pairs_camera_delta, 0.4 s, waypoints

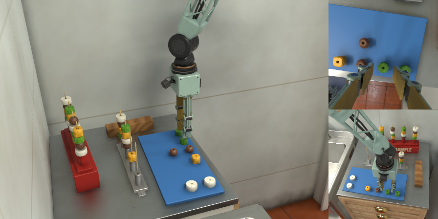R 76 72 1384, 3 89 46, -28 -44 85, 52. Camera 1689, -3 -88 -47

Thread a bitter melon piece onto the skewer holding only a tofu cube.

position x=+1 y=+37 z=+20 rotation rx=+0.4 ry=+0.1 rz=-0.3
